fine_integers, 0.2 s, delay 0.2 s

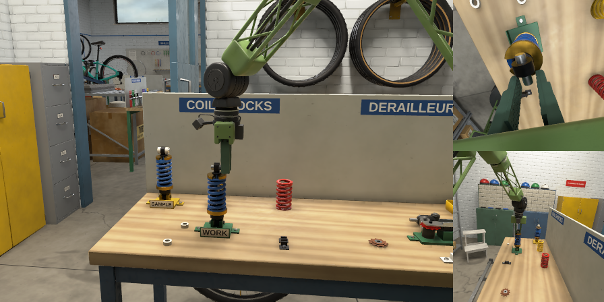R 783 152 168, 0 0 -100, 67 -75 0, 23. Base. Camera 86 773 429, 73 -65 -21, -67 -75 0
78302,15174,16836,-29339,-11182,0,2330,0,0,0

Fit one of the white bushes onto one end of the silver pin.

77917,14857,17220,-29329,-11190,-30,2631,12,10,-1
